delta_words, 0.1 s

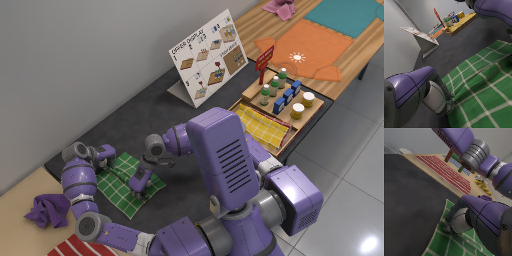R -225 1239 700, -1 100 -1, -66 -1 -75, 0, tips 14 43 125, 20 57 125, 2 51 127, -13 48 122. L -372 1241 839, 2 100 3, -66 3 -75, 0, tips 16 -30 123, 20 -44 123, 4 -42 123, -12 -47 121. Base. Camera 1256, -2 77 64, 100 3 0

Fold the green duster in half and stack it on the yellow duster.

R right 0 tipaway 0t503524490i500490497m502489495r500500500 L up 2 away 1t501483495i500511495m501502499r500500500 B500500500
